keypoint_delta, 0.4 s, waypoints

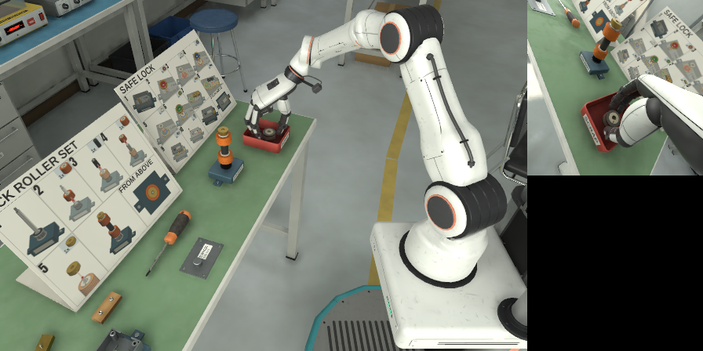R 20 798 1060, 0 100 0, -98 0 -19, 43, tips 21 34 177, 35 97 178, 9 99 178, -15 61 80, -31 59 73. Camera 1654, 0 69 73, 100 0 0

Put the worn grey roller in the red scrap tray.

R500497500508500501494500498t500497500i499505500m500504500r501496510l502497510
